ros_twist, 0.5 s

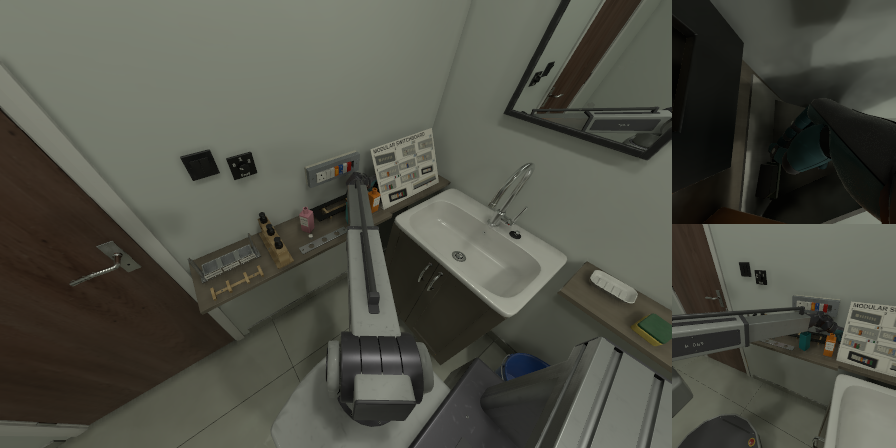R 623 -642 30, -43 -53 -73, 69 -72 11, 0, tips 24 41 121, 17 57 121, 6 36 87, -8 31 78, -19 32 71. Base. Camera 18 119 770, 55 -43 -72, -62 -79 0

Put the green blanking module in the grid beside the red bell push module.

twist: {linear: {x: 0.000, y: 0.001, z: 0.003}, angular: {x: 0.00, y: 0.06, z: 0.04}}
gripper: {position: 0.000}
thumb: {thumb_x: -0.017, thumb_y: -0.014, thumb_z: 0.002}
index: {index_x: -0.001, index_y: 0.008, index_z: 0.000}
middle: {middle_x: 0.000, middle_y: 0.000, middle_z: 0.000}
ring: {ring_x: 0.000, ring_y: 0.000, ring_z: 0.000}
little: {little_x: 0.000, little_y: 0.000, little_z: 0.000}
cmd_vel: {linear: {x: 0.000, y: 0.000}, angular: {z: 0.000}}
